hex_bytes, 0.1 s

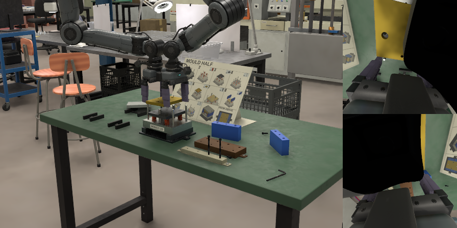R 9 465 1729, 4 100 -4, 70 0 71, 94. L -82 471 1824, -5 100 4, -70 -1 -71, 94. Base. Camera 622, -1 29 96, 100 2 0

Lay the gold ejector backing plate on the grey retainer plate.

80080080080080080000280080080080080080000180C7DF822
